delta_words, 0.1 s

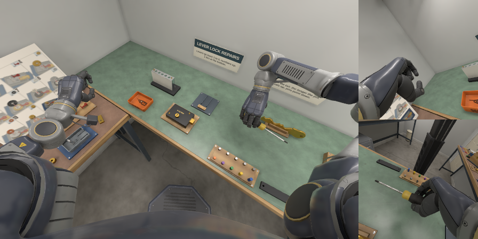R 325 509 306, 22 96 -15, -57 0 -82, 25, tips 17 26 124, 21 66 126, 4 66 125, -12 64 121, -28 62 109. L -338 386 395, 1 64 77, 0 77 -64, 6, tips 18 -32 107, 18 -62 108, 7 -43 74, -10 -40 66, -21 -39 60. Base. Head 3 58. Camera 637, 0 85 53, 100 0 0

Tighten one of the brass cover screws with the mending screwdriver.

R left 1 up 40 away 2 tipaway 0 close 14t500534486i500478492m500491497r500496499l501498500 L down 1 open 1t500500500i500500500m500500500r500500500l500500500 B500500500
